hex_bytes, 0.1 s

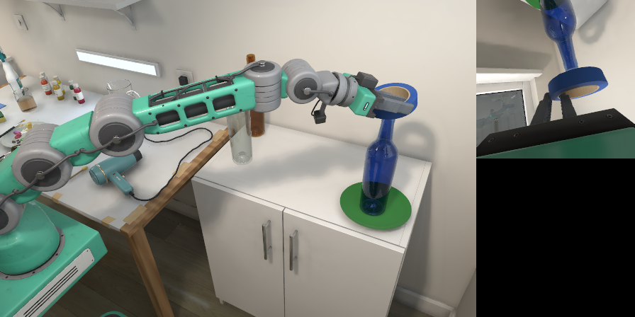R 332 447 742, 91 39 17, -18 0 98, 20. Camera 826, -5 61 79, 100 9 0

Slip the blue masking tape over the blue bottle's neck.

8017F38048037F3804FDD
